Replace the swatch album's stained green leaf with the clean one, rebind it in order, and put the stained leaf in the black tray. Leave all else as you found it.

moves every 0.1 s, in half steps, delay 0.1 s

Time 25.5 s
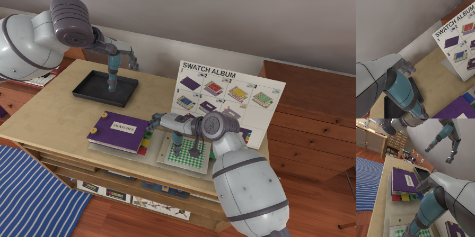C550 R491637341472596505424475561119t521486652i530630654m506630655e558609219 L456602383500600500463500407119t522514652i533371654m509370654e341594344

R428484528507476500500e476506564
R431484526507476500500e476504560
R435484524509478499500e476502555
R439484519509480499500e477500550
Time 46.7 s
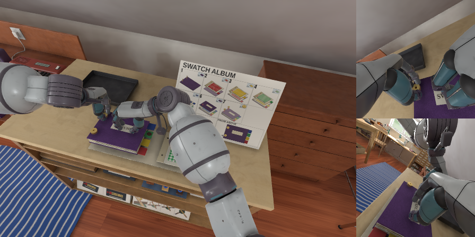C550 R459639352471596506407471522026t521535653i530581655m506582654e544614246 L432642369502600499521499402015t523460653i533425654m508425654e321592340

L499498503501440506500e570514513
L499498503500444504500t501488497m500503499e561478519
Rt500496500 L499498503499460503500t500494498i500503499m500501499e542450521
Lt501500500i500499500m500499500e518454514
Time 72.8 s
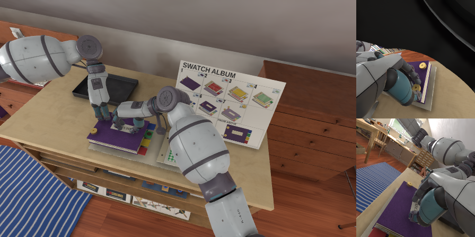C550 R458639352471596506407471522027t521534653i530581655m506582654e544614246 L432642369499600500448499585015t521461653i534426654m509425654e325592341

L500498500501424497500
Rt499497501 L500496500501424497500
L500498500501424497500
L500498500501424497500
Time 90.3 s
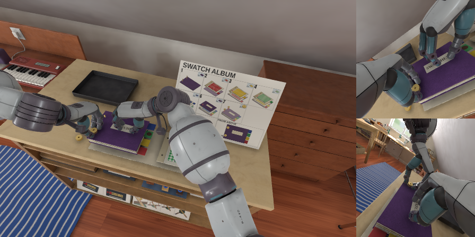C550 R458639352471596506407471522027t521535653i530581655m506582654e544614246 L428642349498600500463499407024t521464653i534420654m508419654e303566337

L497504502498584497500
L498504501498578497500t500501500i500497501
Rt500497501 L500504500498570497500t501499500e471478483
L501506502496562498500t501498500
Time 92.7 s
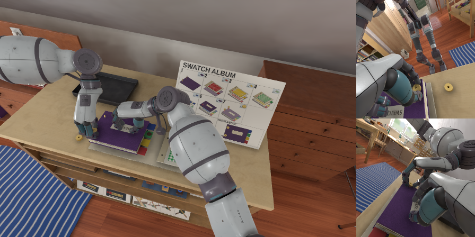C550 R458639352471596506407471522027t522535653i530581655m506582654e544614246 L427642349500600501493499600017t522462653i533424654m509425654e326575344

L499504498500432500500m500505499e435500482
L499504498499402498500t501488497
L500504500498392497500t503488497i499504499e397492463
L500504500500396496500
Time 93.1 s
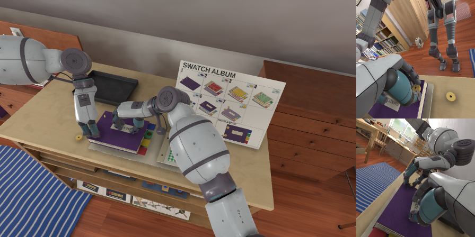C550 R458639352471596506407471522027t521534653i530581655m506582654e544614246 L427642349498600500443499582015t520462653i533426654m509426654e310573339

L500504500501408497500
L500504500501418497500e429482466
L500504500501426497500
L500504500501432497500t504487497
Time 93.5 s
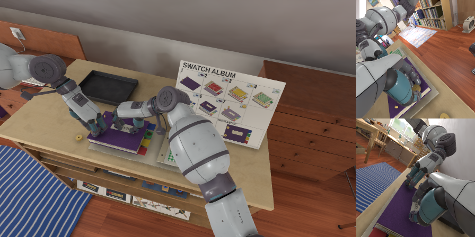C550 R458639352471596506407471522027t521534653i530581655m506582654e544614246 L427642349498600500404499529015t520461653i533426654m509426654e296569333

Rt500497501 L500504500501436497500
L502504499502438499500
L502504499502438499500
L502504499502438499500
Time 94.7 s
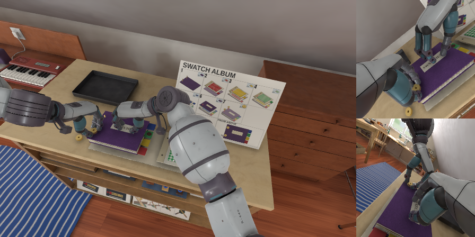C550 R458639352472596506407471522026t521535653i530581655m506582654e544614246 L427642349501600499481499402015t523461652i534425655m509426654e309578339

L504500502502404503500e613532533
L503500501500416504500e600520525
L503500501500428504500t502491498m500503499e586476524
L501500502500458504500t500497500i500502500m500501500e554454518
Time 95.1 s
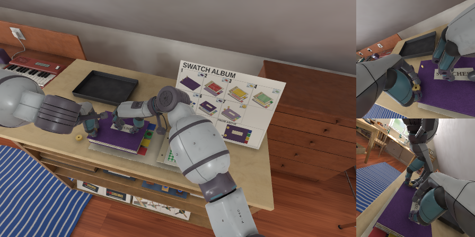C550 R458639352472596506407471522026t521535653i530581655m506582654e544614246 L427642349502600499548498412015t523461652i534425655m509426654e329580344

Rt500496500 L501500502500494504500t500501500i500499500m500499500e520458509
L499500503499544503500
L499502503500586500500t500501500i500499500m500499500e424460484
Rt500495501 L498502501500604500500t500501500i500499500m500499500
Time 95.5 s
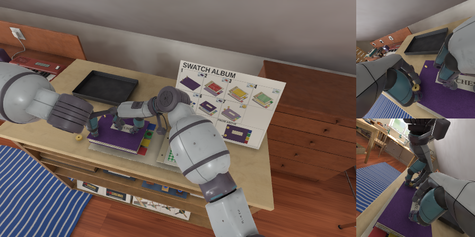C550 R459639352471596506407471522026t522535653i530581655m506582654e544614246 L427642349500600500537500407019t523463653i534424655m508424654e324571344

L500502500499608498500t499503500i500496500m500497500e382470463
Rt500496501 L498502501498606497500t499504500i500495500m500496500
L498504501498604497500t499504499i500495500e392482452
L498504501498594497500t500502500i500496500
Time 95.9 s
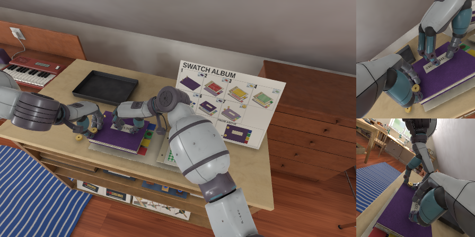C550 R458639352471596506407471522027t521534653i530581655m506582654e544614246 L427642349498600500459500409026t523466653i533420654m508421654e301565336

L498504501498582497500t500499500
L498504501496574498500t500498500e462482477
L499504503496566498500
Rt500497501 L501504502496560498500i500501500
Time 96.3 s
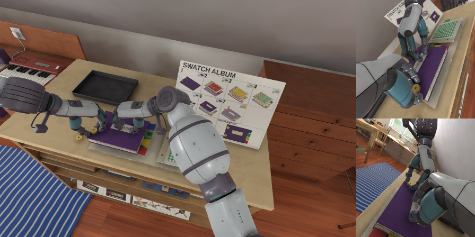C550 R458639352471596506407471522027t521534653i530581655m506582654e544614246 L427642349499600501414499449028t523466653i533417654m508420654e292561331

L498504501497558499500t500499500e500478500
L499504503497556499500i500501500
L499504503497556499500i500502500
L501504502498556501500
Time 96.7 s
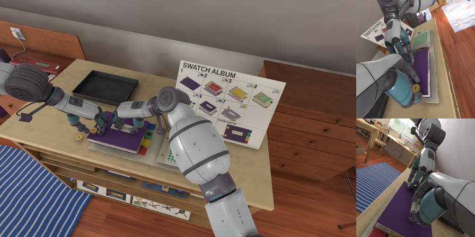C550 R458639352472596506407471522026t521535653i530581655m506582654e545615246 L427642349500600501401500490026t523465653i533418654m508420654e293559332

L501504502498556501500e518544510
L503504501497560499500e521572511
L501504502497570499500e537570517
L500504500497580502500t499501500i500498500m500498500
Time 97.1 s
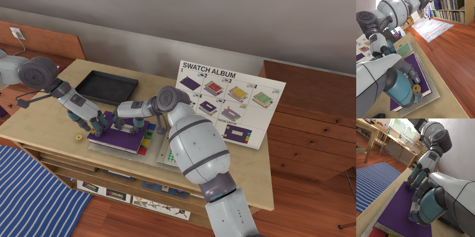C550 R458639352471596506407471522026t522535653i530581655m506582654e544614246 L427642349501600501406500534025t523465653i533419654m508420654e298570334

L501504502499590503500
L502504503499600503500i501499500m501500500e595516540
L501504502498608504500t499498500i501504500m501505500
L503504501499608506500t499494500i500508500e609502536
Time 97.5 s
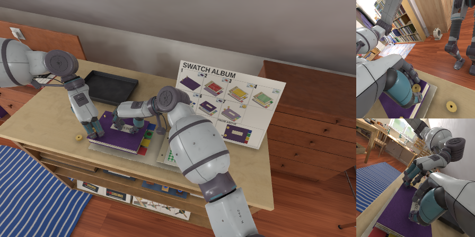C550 R458639352472596506407471522026t521535653i530581655m506582654e544614246 L427642350502600501451500587028t522466653i534418654m509419654e316575341

L503504501500576504500t499491500i500509500m500505500
L501504502500532504500t499499501i500504500m500505500
Lt499501500i500500499m500501500
Lt500496499i499502499m499502499
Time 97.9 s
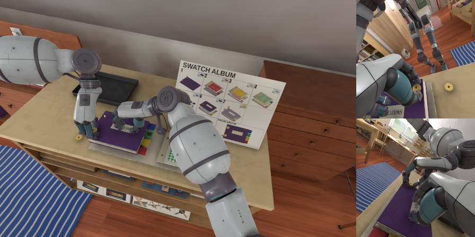C550 R458639352471596506407471522026t521535653i530581655m506582654e544614246 L427642349501600500493500600019t522463654i534424655m509424655e326575344

Rt500496501 Lt501490497i499504499m499503498
L501504502t501488497i499505499m499505498
Lt501487497i499507499m500506498
L500504500500468500500t501488497i499507498e472498494
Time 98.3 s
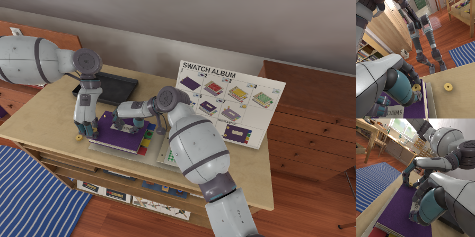C550 R458639352472596506407471522026t521535653i530581655m506582654e544614246 L427642349500600500493500600017t522462653i534424654m509425654e326575344

L500504500500422500500
L498504501499396498500e403500469
Rt500495501 L498504501499392498500
L500504500501400497500e405488460
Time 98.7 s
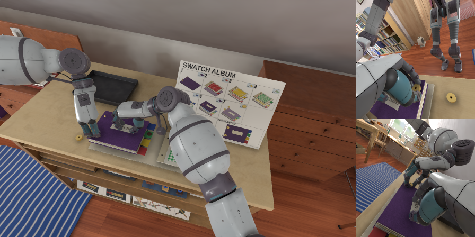C550 R458639352472596506407471522027t521535653i530581655m506582654e544614246 L427642350499600500440499580017t521462653i534425654m509425654e309574339

L500504500501410497500
L500504500500416496500
L500504500500426496500e448476473
L500504500501434497500
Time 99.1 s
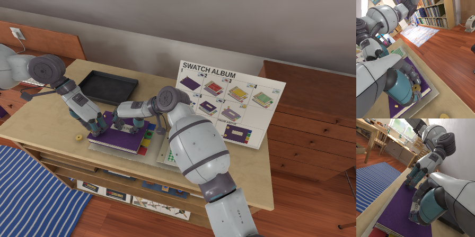C550 R458639352471596506407471522027t521534653i530581655m506582654e544614246 L427642349499600500402499520017t521462653i534425654m509425654e295569333

L500504500502436499500
L500504500502438499500e480508487
L500504500501438497500
L500504500501436497500t503487497i499505499
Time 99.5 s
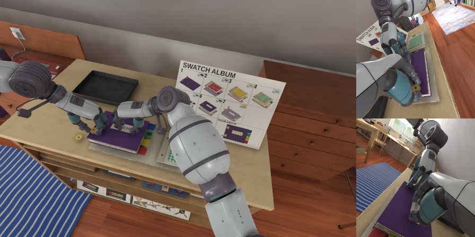C550 R458639352471596506407471522027t521535653i530581655m506582654e544614246 L427642349499600500402499479017t521462653i534425654m509425654e291569330

Rt500496500 L500502500500436500500
L502504499500430500500
L503504501502424499500e531522516
L503502501503418501500
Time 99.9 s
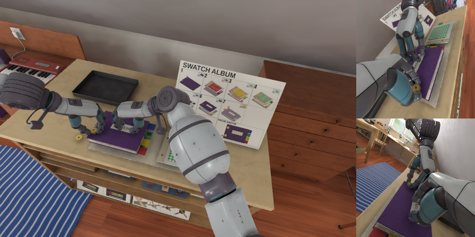C550 R458639352471596506407471522027t521535653i530581655m506582654e544614246 L427642349500600499424499434017t521462653i534425654m509425654e293573331

L503502501501408502500e573522537
L503502501501400502500
L503502501504394502500e611528546
L503500501502394503500
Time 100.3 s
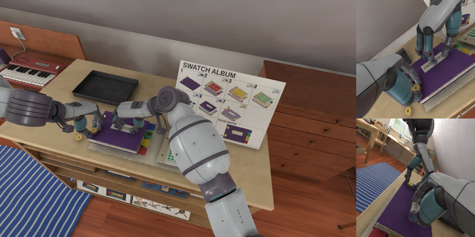C550 R458639352472596506407471522027t521534653i530581655m506582654e544614246 L427642349501600499485499401017t521462653i534425655m509425654e311578339

L503500501502406503500e609532531
L503500501502418503500e593514524
Rt500496501 L501500502500432504500t502492498i499504499m500504499e579468524
L501500502500464504500t500498500i500501500m500501500e548450517
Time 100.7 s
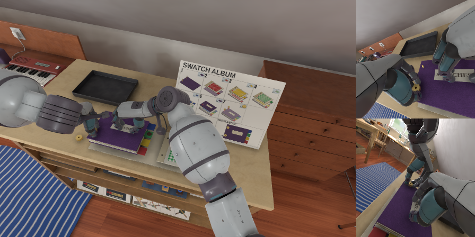C550 R458639352472596506407471522027t522535653i530581655m506582654e544614246 L427642349501600499554499416017t521462653i534425655m509425655e330580345

Rt499497502 L501500502502502503500t500501500i500499500m500499500e507458507
L499502503501552502500e459462495
L499502503498590501500t500501500i500499500m500499500
L498502501498606501500i500499500m500499500e388466471
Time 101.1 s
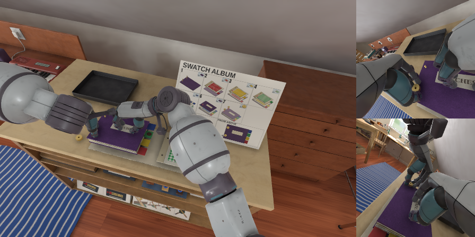C550 R458639352471596506407471522026t521536654i530581655m506582654e544614246 L428642349499600500524500403020t522464653i534424655m509423655e323571344

L498502501499608498500t499504500i500496500m500496500
Rt500495500 L498502501498606497500t499506500i500493500m500492500e386478453
L497504502498602497500t499506500m500494500
L498504501498590497500i500495500m500497500e421484460
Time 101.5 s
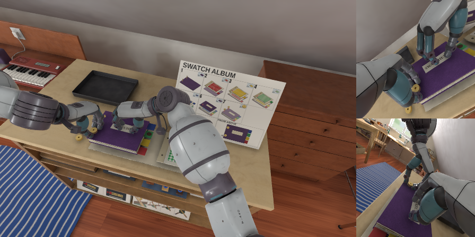C550 R458639352471596506407471522026t521535654i530581655m506582654e544614246 L427642349498600500455499410029t521468653i534419655m509418655e301565336

L498504501498580497500t500499500i500497500
L501504502496574498500
L499504503496564498500e478476488
L499504503496558498500
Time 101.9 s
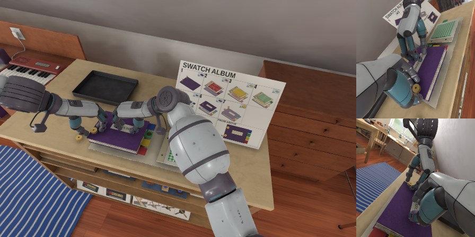C550 R458639352471596506407471522027t521534653i530581655m506582654e544614246 L427642349498600501413499451032t521468653i533415654m509416655e293561331

L499504503496556498500t500499500
L499504503497556499500i500501500
L499504503497556499500
L501504502498558501500i500502500
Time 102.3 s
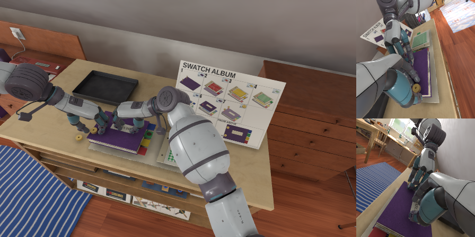C550 R458639352471596506407471522027t521535653i530581655m506582654e544614246 L427642349500600501400500492031t521467653i533415654m509416655e293559332

L503504501498558501500e522550512
L503504501497564502500e525576513
L499504503497574502500
L501504502497582502500
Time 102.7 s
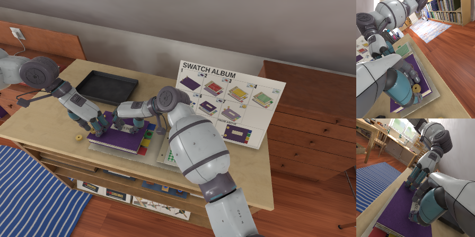C550 R458639352471596506407471522027t522535653i530581655m506582654e544614246 L427642350500600501408500538030t521467653i533417654m509416655e299571335

L503504501497594502500
L503504501499604503500t500498500i500501500m500502500e597520538
L501504502499608503500t500494500i500504500m500506500e610506540
L501504502499600506500t500491500i500508500m500509500
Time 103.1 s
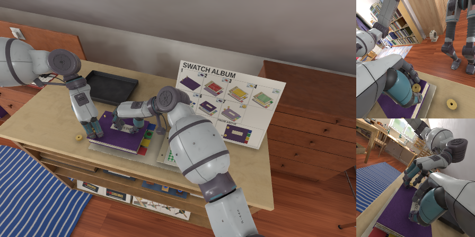C550 R458639352472596506407471522027t522535653i530581655m506582654e544614246 L427642350502600501457500590029t521466653i533417654m509417655e318575342

Rt499496501 L501504502499562506500t500495500i500510500m500506500
L503504501499522503500t499495499i500505500m500501499
L500504500499504503500t498498499i500500499m500502499
Lt499493498i499502499m500505498
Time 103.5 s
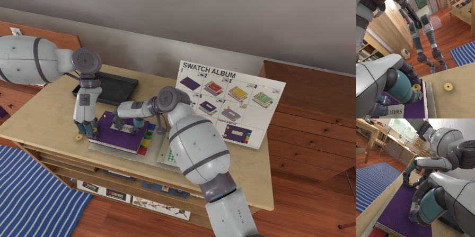C550 R458639352471596506407471522027t521535653i530581655m506582654e544614246 L427642350501600500493500600018t523461653i534424655m509423655e326575344

L501504502t500488497i499504499m500507498
Lt500487496i499505498m500507497
L501504502498492501500t500487496i499506498m499507497
L500504500500454500500e460498489
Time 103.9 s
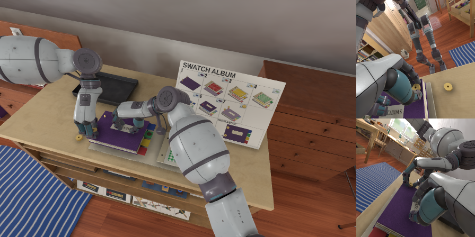C550 R458639352471596506407471522026t521535653i530581655m506582654e544614246 L427642350500600500493500600016t523460653i533424654m509424654e326575344

L500504500500414500500
L500504500499394498500m500506498e402496467
L500502500499392498500
L502502499501402497500e410486462
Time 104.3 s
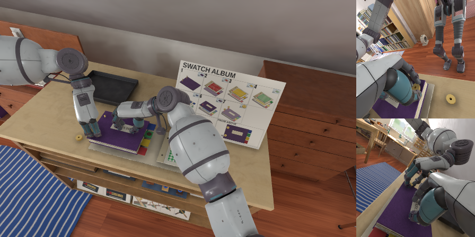C550 R458639352472596506407471522027t521534653i530581655m506582654e544614246 L427642350498600501435499576015t522459653i534424654m508425654e307573338

L502502499500412496500
L503502501500420496500
L501502502501430497500e455478476
L501502502502436499500
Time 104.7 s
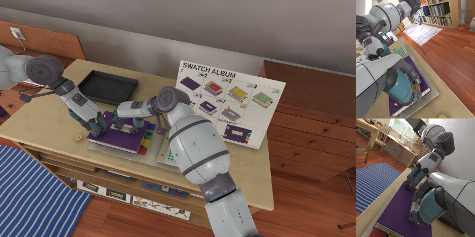C550 R458639352471596506407471522027t521534653i530581655m506582654e544614246 L427642349499600500401499516015t522460653i533425654m509425654e295569332

Rt500497501 L503504501502438499500
L501502502501438497500e480508487
L501502502501438497500
L501502502502438499500
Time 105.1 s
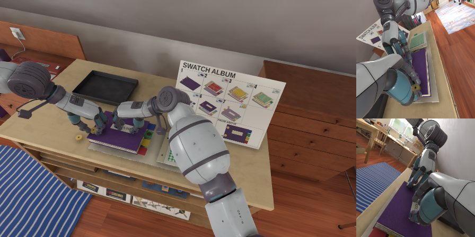C550 R458639352471596506407471522026t521535653i530581655m506582654e544614246 L427642349500600499403499475015t522460653i533425654m509425654e290569330

L503502501503436501500
L503502501503430501500e522518512
L501502502503424501500t503487497
L501502502501416502500
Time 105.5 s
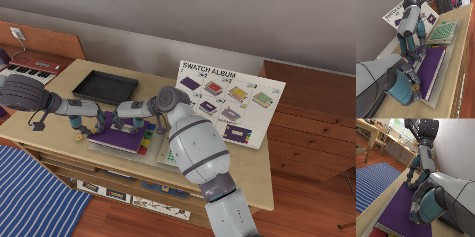C550 R458639352472596506407471522026t521535653i530581655m506582654e544614246 L427642349500600499428500431015t521460653i533425654m509425654e294573332

Rt500496500 L501502502501406502500e578522538
L501502502501398502500
L504500502502394503500e618528546
L503500501500398504500
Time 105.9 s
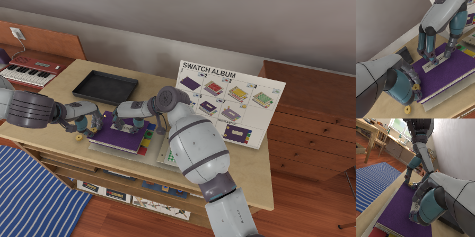C550 R458639352472596506407471522026t521535653i530581655m506582654e544614246 L427642349502600499491499400015t523460653i533424654m509425654e313579340

L503500501501412506500e605532529
Rt501495501 L503500501501422506500e594496526
L500500500500442504500t501493498i500503499m500503499e570456522
Lt500501500i500501500m500501500e535452514
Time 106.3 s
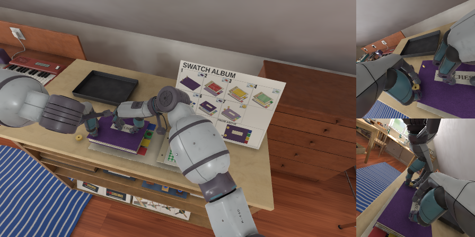C550 R458639352472596506407471522027t521535653i530581655m506582654e544614246 L428642349502600500553499415015t523460653i533424654m509425654e330579345

L498500501499518506500i500499500m500499500
L498500501498568504500t500501500e447462491
L498502501498598501500t500501500i500499500m500499500e406458478
L498502501498608501500t500501500i500498500m500499500e388464468
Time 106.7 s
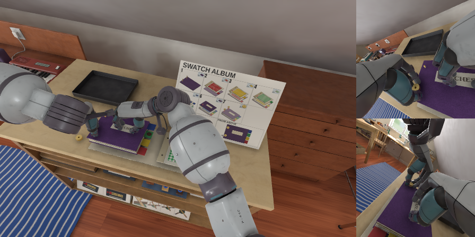C550 R458639352471596506407471522026t522535653i530581655m506582654e544614246 L428642349500600500528500404018t523462653i534423654m509424655e321570343

L498502501499608498500t499505500i500495500m500494500
Rt500496501 L498502501499606498500t498506500i500494500m500492500e383480453
L496502500499598498500t497507500i500496500
L497502502498586497500m500498500e429484462
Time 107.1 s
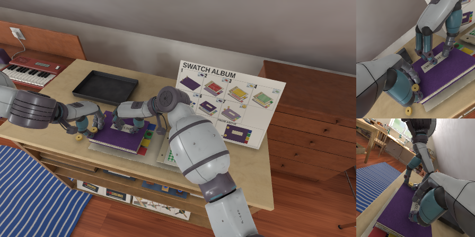C550 R458639352471596506407471522027t522534653i530581655m506582654e544614246 L428642349498600501450500413028t523466653i534418654m509417655e300565335

L499504503496578498500t499501500
L499504503496572498500e469480481
Rt500497501 L499504503496564498500t500498500
L499504503496558498500
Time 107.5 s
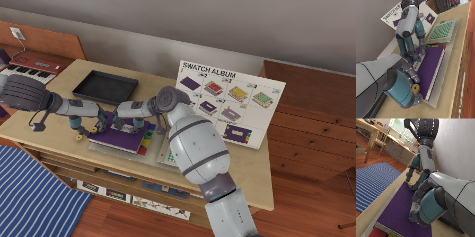C550 R458639352471596506407471522027t522534653i530581655m506582654e544614246 L427642349499600501411499454032t521469653i534417654m509416655e292561331

L499504503497556499500e504482502
L499504503497556499500i500500501
L499504503497556499500e511516507
L501504502498556501500e515546509
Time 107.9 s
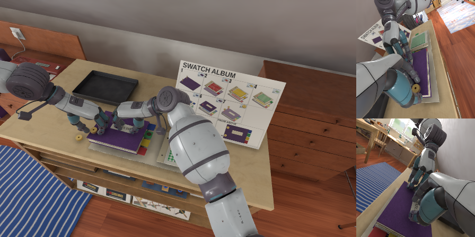C550 R458639352471596506407471522026t522535653i530581655m506582654e544614246 L427642350500600501400500495030t521467653i534417655m509417655e293560332

L502504499497560502500e522566512
L502504499497570502500e533582515
L501504502497580502500e551572522
L501506502497590502500
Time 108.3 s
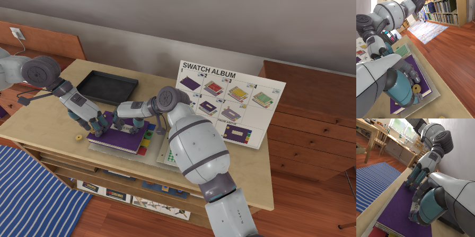C550 R458639352472596506407471522026t522535653i530581655m506582654e544614246 L427642350500600501410500543030t521467653i533417655m509417655e300575335

L501506502498600501500i500500499
Rt499495501 L501504502499606503500t500497500i500505500m501503500e603510540
L503504501498610504500t500493500i500506500m501507500
L503504501499590506500t500490500i500505500m500510500e593494529
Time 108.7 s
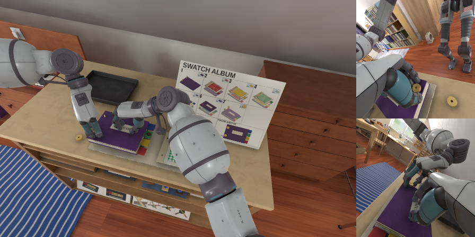C550 R458639352471596506407471522026t522536653i530581655m506582654e544614246 L427642350502600501463500593027t521466653i533419655m509418655e320578342

L503504501499546506500t500495500i500506500m500505500
Lt499500500i500502500
Rt498494501 Lt499496499i500504499m500501499
L498504501t500490497i499505498m500503498
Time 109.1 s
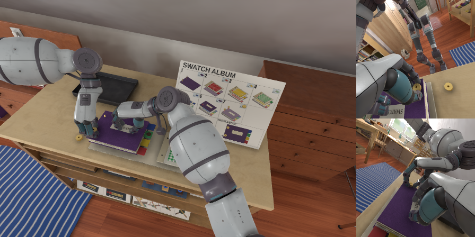C550 R458639352471596506407471522026t522536653i530581655m506582654e544614246 L427642350500600500493500600018t522462654i534423655m509424655e326577344

Rt498494501 Lt501486496i499507498m499505498
hold
Lt501487496i499508498m500506498
L500504500500480500500
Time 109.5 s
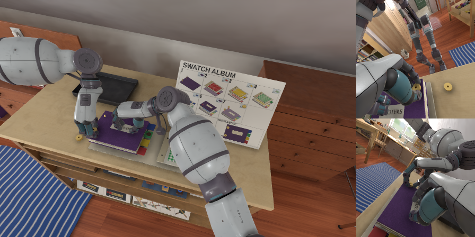C550 R458639352471596506407471522026t521535653i530581655m506582654e544614246 L427642350500600500493500600015t522460653i534424655m509426654e326577344

Rt499493501 L500504500500438500500m500505498e440504483
L500504500499404498500
L499504498501392497500e394496462
L499504498501396497500
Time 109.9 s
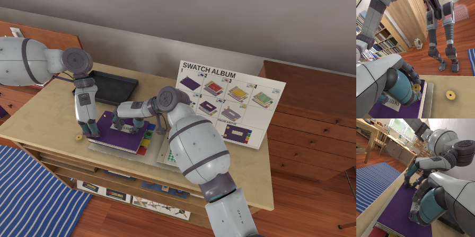C550 R458639352471596506407471522027t521535653i530581655m506582654e544614246 L427642350499600500445499583015t520460653i534425655m509426654e310577339

L502504499500406496500t504486496e415486461
L502504499500414496500
L502502499501422497500
L502502499501430497500e458480479
